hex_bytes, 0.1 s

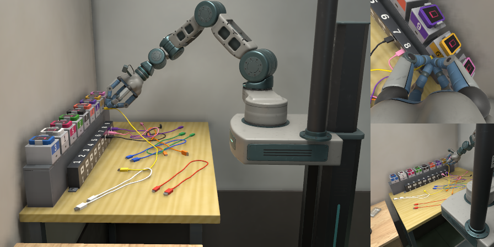R -299 342 1507, -72 64 -27, -27 10 96, 9, tips 0 -17 157, 8 0 156, 0 11 158, -9 0 157. Base. Camera 479, 0 27 96, 100 0 0

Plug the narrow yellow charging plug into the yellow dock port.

80B80680C80380A7FDFFF80080D8007EC8007F38007E77F381A8007F3800800800
